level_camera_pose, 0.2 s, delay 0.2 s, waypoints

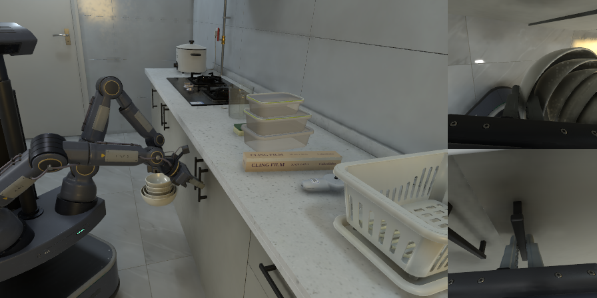R -57 596 1034, 74 61 28, 36 0 -93, 12. L -263 753 1252, 13 90 -42, 27 -45 -85, 10. Base. Camera 1264, 2 39 92, 100 -6 0
R486649509574561528536500407012 L434688563513590458527455415010 B500500500

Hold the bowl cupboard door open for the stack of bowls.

R471649499570562535544500410000 L434687563515588455528453416000
